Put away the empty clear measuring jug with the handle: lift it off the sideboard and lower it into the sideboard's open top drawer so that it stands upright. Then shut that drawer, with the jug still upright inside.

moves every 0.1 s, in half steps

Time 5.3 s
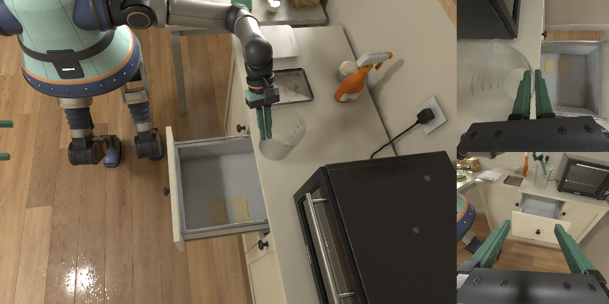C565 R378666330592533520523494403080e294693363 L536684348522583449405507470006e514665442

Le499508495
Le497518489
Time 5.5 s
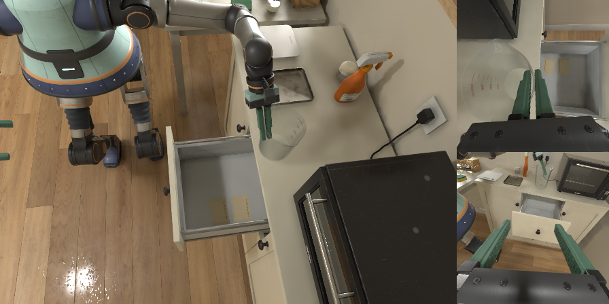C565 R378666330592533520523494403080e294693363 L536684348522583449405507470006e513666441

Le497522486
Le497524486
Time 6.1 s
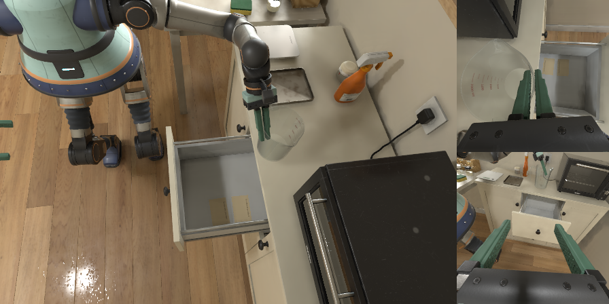C565 R378666330592533520523494403080e294693363 L534684347524583450407507465006e513670438

L464498485501472498500e510456492
L464498485500472500500e509448489
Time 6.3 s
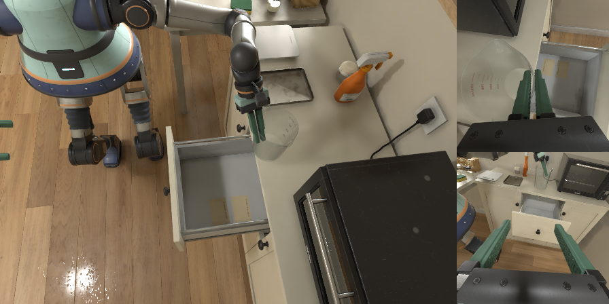C565 R378666330592533520523494403080e294693363 L530684345530583454411507455006e514665437

L470502489500472500500
L473500491500474500500
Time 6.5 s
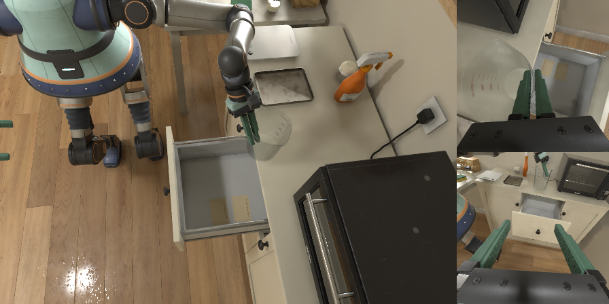C565 R378666330592533520523494403080e294693363 L527684344535583457416507446006e515661435

L464500485500470500500
L459500482500466500500
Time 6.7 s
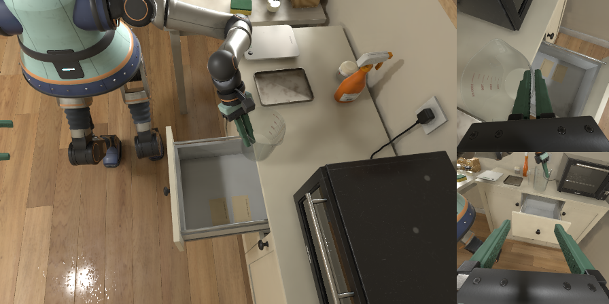C565 R378666330592533520523494403080e294693363 L523684343539584462423507437006e514667427

L458504481498466499500e481530423
L457512483498466499500e483514436
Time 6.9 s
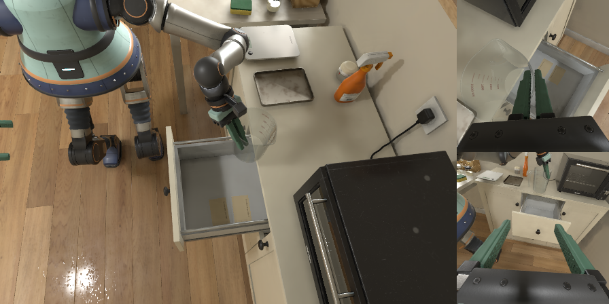C565 R378666330592533520523494403080e294693363 L519684341544583467432507427006e512670419

L455528485500464500500e483508443
L458548484500466500500e484506453
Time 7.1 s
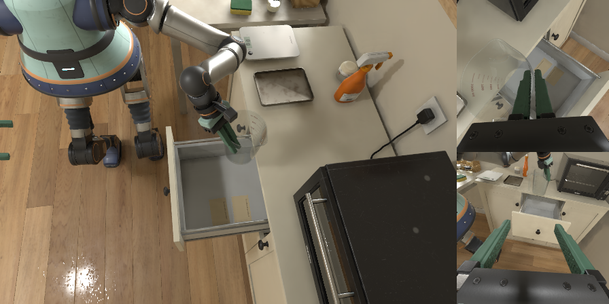C565 R378666330592533520523494403080e294693363 L514687339548583473442507419006e510671412

L466572486500472500500e490504473
L473592491500478500500e496502488
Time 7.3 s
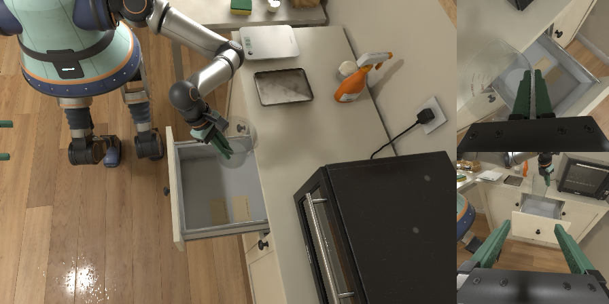C565 R378666330592533520523494403080e294693363 L510695337551583478452507413006e508672409

L481602496502486501500e500500500
L489604498502492501500e499512506
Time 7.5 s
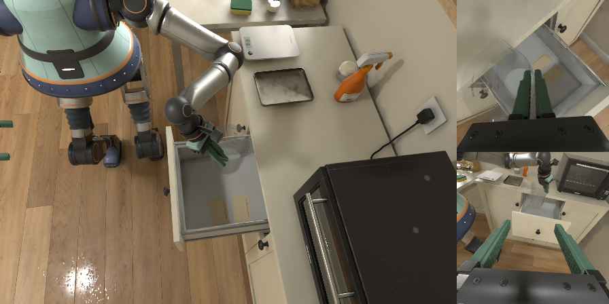C565 R378666330592533520523494403080e294693363 L508706336552583482457507410006e508672409

L496606500
L497604501
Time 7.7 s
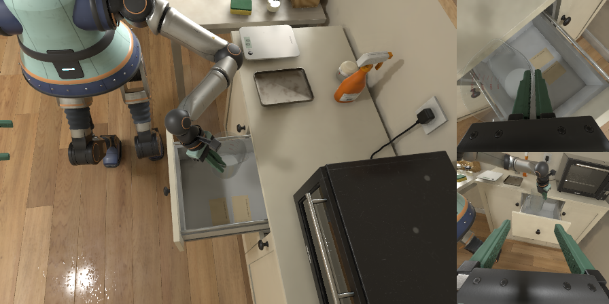C565 R378666330592533520523494403080e294693363 L507718336553583482459507409006e508675410

L499604502
L499600502500500500500
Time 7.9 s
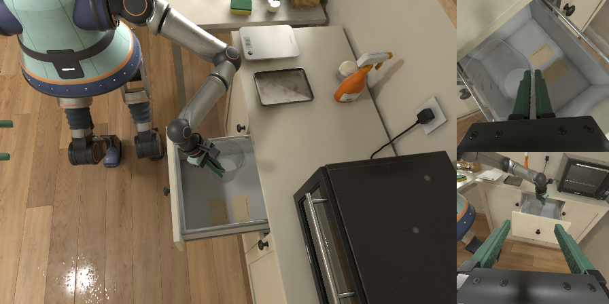C565 R378666330592533520523494403080e294693363 L507729336553583482459507409006e507678411

L498582499
L498564499
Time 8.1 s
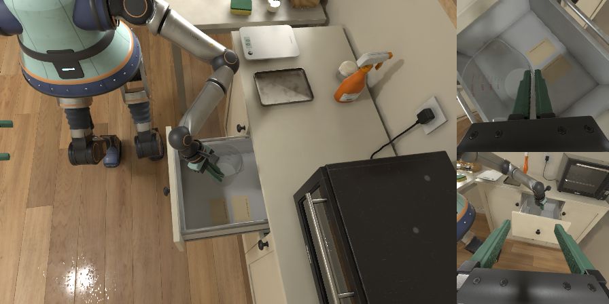C565 R378666330592533520523494403080e294693363 L507739336553583482459507409006e505682411

L499546502
L499532502
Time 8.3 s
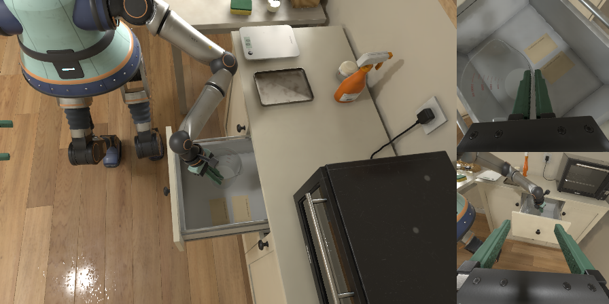C565 R378666330592533520523494403080e294693363 L507745336553583482459507409006e505684411

L500516500
hold
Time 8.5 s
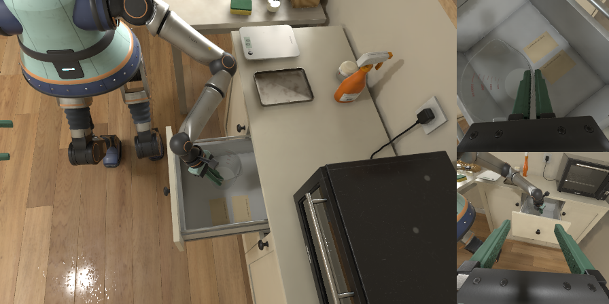C565 R378666330592533520523494403080e294693363 L507747336553583482459507409006e504685411

hold
hold
L500502500
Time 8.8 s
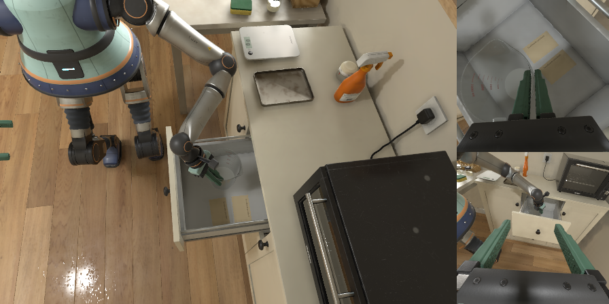C565 R378666330592533520523494403080e294693363 L507747336552583482459507409006e504685411

L500506500
L499510502
